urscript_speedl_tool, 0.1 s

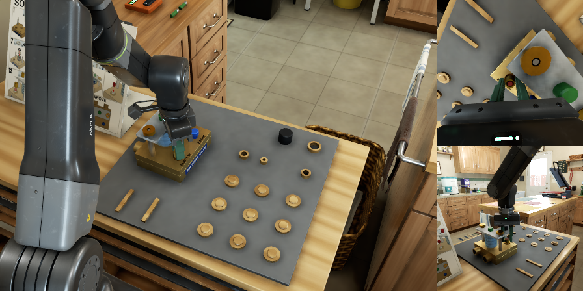R -103 768 753, 0 100 0, -35 0 94, 23. Base. Camera 1677, 0 71 71, 100 1 0

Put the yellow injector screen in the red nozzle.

speedl(in_tool([0.000, 0.000, 0.000, 0.00, 0.00, 0.00]), a=5)
rq_move(177)
set_base([0.000, 0.000, 0.00])
